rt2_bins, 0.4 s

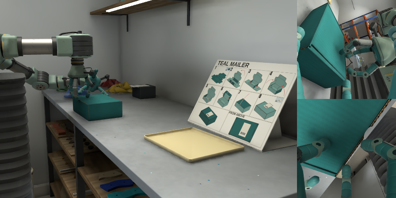R 450 22 87, 1 0 -100, -100 -6 -1, 58, tips 0 -39 146, 31 18 146, -30 17 145. L 547 108 118, -15 -99 -3, 14 -5 99, 142, tips 0 82 146, 71 -41 147, -71 -40 147. Base. Camera 172 -1440 330, 40 90 -18, 92 -40 0

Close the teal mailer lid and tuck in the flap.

0 128 128 130 129 128 128 116 128 124 128 130 129 128 122 132 128 128 128 128 128 128 128 0 128 128 128 128 128 128 128 128 128 128 128 128
